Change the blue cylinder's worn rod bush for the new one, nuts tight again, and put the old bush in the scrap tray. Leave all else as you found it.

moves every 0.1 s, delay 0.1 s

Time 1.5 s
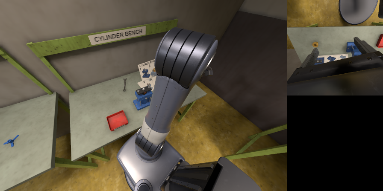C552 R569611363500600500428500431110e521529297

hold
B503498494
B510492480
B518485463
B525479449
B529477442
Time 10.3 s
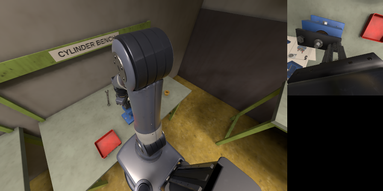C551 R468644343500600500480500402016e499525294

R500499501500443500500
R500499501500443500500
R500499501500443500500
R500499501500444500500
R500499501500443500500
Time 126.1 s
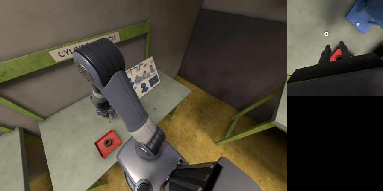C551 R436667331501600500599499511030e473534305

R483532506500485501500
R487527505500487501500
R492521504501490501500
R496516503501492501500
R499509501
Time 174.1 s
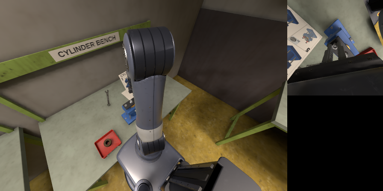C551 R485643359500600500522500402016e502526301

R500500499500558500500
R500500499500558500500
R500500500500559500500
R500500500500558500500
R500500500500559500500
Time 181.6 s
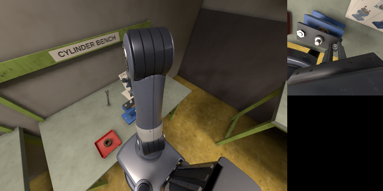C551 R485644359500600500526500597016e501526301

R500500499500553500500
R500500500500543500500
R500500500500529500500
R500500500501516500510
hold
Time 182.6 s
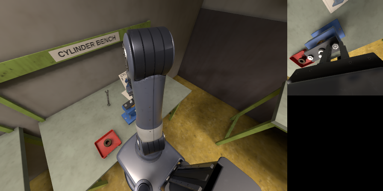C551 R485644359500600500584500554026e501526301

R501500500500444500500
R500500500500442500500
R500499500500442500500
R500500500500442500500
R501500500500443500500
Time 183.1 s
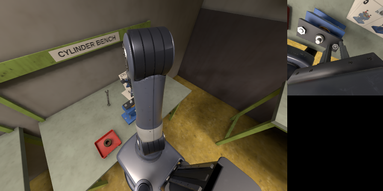C551 R485644359500600500495500600026e501526301

R500500500500443500500
R500499500500442500500
R500500500500442500500
R501500500500442500500
R501500500500442500500
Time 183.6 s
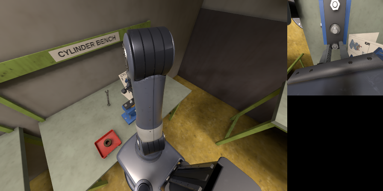C551 R485644359500600500409499541026e501526301

R500499499500443500500
R500500499500442499500
R500500500500442499500
R500500500500442500500
R501500500500442500500
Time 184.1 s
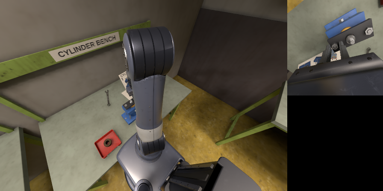C551 R485644359500600500415500448026e501526301

R501500500500442500500
R500499500500443500500
R500499500500443500500
R500500500500442500500
R500500500500442500500
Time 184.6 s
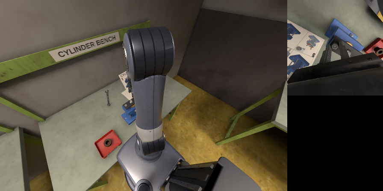C551 R485644359500600500507500400026e502526301

R500500500500441500500
R501500500500446500474
R501500500500466500500
hold
hold
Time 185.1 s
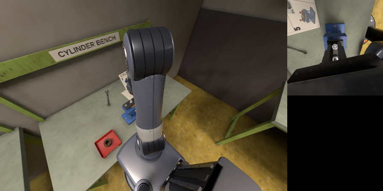C551 R485644359500600500585500447017e501526301

hold
hold
R500499499500524500500
R500499499500549500500
R500499499500558500500
R500499499500559500500
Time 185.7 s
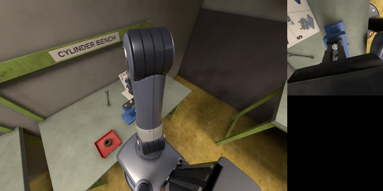C551 R485644359499600500562500422016e501526301

R500499499500557500500
R500499499500558500500
R500499499500559500500
R500499499500559500500
R500499499500558500500
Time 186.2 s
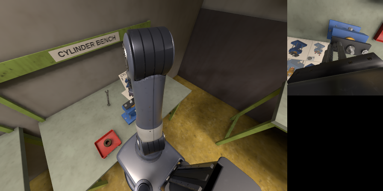C551 R485644359500600500458500409016e501526301

R500499499500558500500
R500499499500559500500
R500499499500559500500
R500499499500559500500
R500499499500558500500
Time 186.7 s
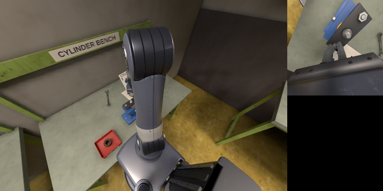C551 R485644359500600500401500486016e501526301

R500499499500558500500
R500499499500558500500
R500499499500559500500
R500499499500558500500
R500499499500559500500
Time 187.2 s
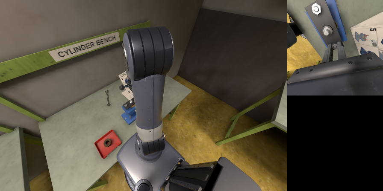C551 R485644359500600500442500582016e501526301

R500499499500559500500
R500499499500558500500
R500499499500558500500
R500499499500552500500
R500499499500543500500
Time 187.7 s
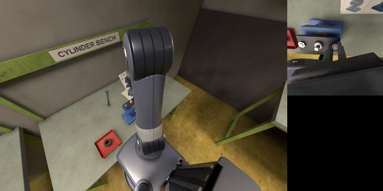C551 R485644359500600500546500589016e501526301

R500499499500529500500
R500499499500516500510
hold
hold
hold
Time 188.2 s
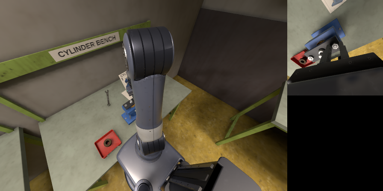C551 R485644359500600500588500548026e501526301

R500500501501496500500
R500500500501476500500
R501500500500454500500
R501500500499444500500
R500500500500443500500
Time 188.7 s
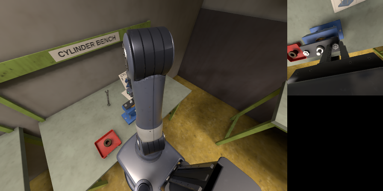C551 R485644359500600501565500576026e501526301

R500500500500442500500
R500499500500441500500
R500499500500442500500
R501500499500442500500
R501500499500442500500
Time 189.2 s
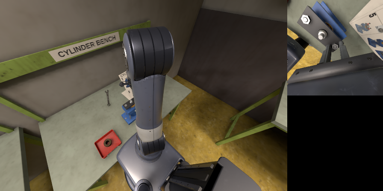C551 R485644359500600500463500593026e501526301

R500500500500442500500
R500500500500442500500
R500500500500442500500
R501499500500442500500
R501499500500443500500
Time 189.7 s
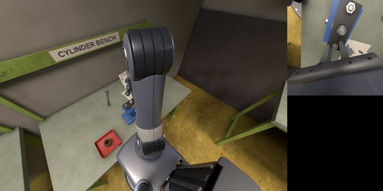C551 R485644359500600501400500510026e501526301

R500500500500442499500
R500500500500442499500
R500500500500442500500
R500500500500442500500
R500500500500442500500
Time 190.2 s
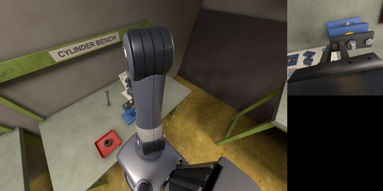C551 R485644359500600500444500417026e501526301

R500500500500442500500
R501499500500441500500
R501499500500443500500
R500500500500443500500
R500500499500446500474
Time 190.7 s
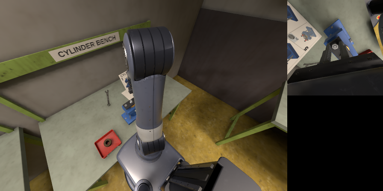C551 R485644359500600500548500413026e501526301

R500500500500466500500
hold
hold
R501500500501504500500
R501500500501524500500
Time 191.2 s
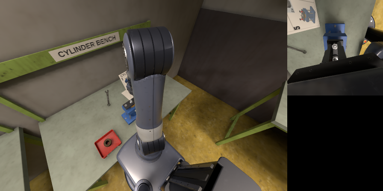C551 R485644359500600500586500448016e501526302

R501500500500546500500
R501500500500556500500
R501500500500557500500
R501500500500557500500
R501500500500557500500
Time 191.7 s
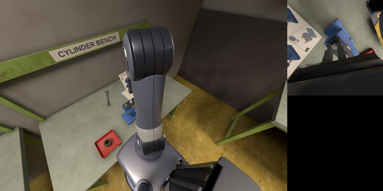C551 R485644359500600500524500403016e502526301

R501500499500558500500
R501500499500557500500
R501500499500557500500
R501500499500557500500
R501500499500558500500
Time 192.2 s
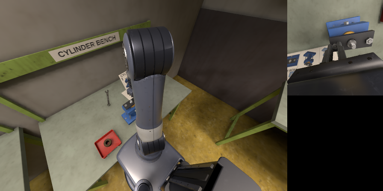C551 R485644359500600500427500432016e501526301

R501500499500557500500
R500500499500557500500
R500500499500557500500
R500500499500557500500
R500500499500557500500
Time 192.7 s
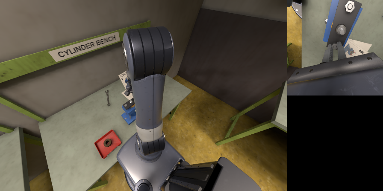C551 R485644359500600500406500533016e501526301

R500500499500557500500
R500500499500558500500
R500500499500558500500
R500500499500556500500
R500500499500551500500
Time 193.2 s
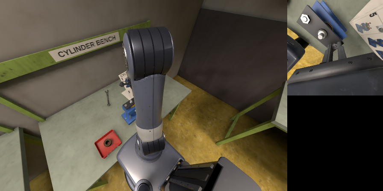C551 R486644359500600500484500599016e501526302

R500500499500544500500
R500500500500529500500
R500500500500516500500
R500500500500508500500
hold
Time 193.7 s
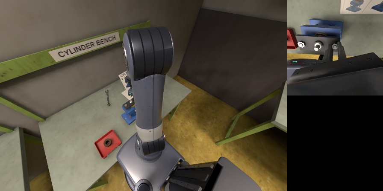C551 R486644359500600500548500588016e501526302

hold
R500500500500501500512
hold
hold
hold
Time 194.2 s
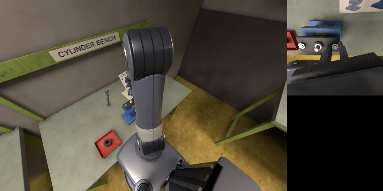C551 R486644359500600500550500586028e501526302

hold
hold
R495489502500489500512
R489480505500476500500
R481484510500463500500
R473493516500452500500
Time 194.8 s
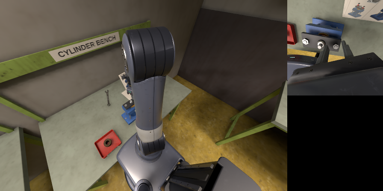C551 R482639361500600500528500596040e501526300

R469499518500447500500
R469500517500447501500
R468502517500446501500
R469503517500447500500
R469504517500446500500
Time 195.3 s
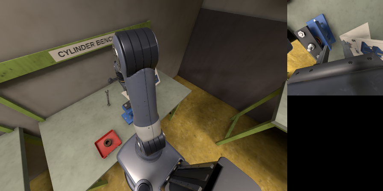C551 R465639370500600500434500576040e495529308

R469505517500447500500
R470506516500447500500
R470506516500446501500
R470507517500446501500
R469508517500447500500
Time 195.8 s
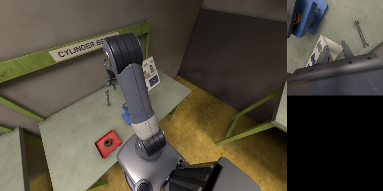C551 R448642380500600500401500484040e485535319

R470509517500447500500
R470509516500447500500
R471510516500446500500
R471512515500446501500
R471514516500445501500
